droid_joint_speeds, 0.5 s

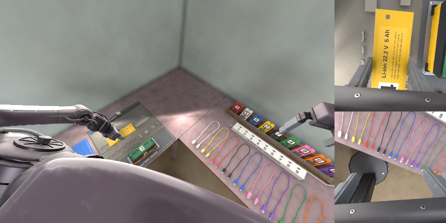R joints -19 130 25 116 -72 33 137, 418 -323 1256, 0 0 -100, 0 -100 0, 110. L joints 27 93 -75 113 -28 -10 71, 321 401 928, 22 -12 -97, -50 -87 -1, 57. Torso joints 908. Base. Head 20 54. Camera 122 26 1609, 54 20 -81, 34 -94 0

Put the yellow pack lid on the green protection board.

[0.00, 0.00, 0.00, 0.00, 0.00, 0.00, 0.00, 0.00, 0.07, -0.30, -0.11, 0.40, -0.10, -0.65, 0.35, 0.54, -0.001, 0.000, 0.000, 0.000, 0.00, 0.00]
